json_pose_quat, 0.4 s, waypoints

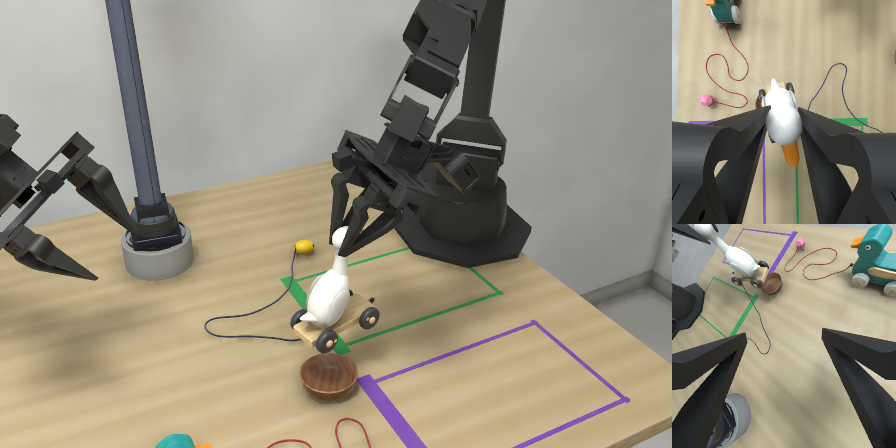R 244 -60 186, 27 64 -72, 67 -66 -33, 66. L 299 188 178, 4 -47 -88, -100 -8 -1, 23. Camera 916 -28 594, -81 27 -52, 32 95 0
{"right": {"position": [0.244, -0.060, 0.186], "rotation": [0.275, -0.877, -0.304, -0.250], "gripper": 0.066}, "left": {"position": [0.299, 0.188, 0.178], "rotation": [0.163, 0.711, -0.660, 0.180], "gripper": 0.023}}

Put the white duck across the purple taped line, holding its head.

{"right": {"position": [0.245, -0.060, 0.186], "rotation": [0.275, -0.877, -0.305, -0.250]}, "left": {"position": [0.372, 0.323, 0.163], "rotation": [0.172, 0.669, -0.703, 0.168], "gripper": 0.019}}
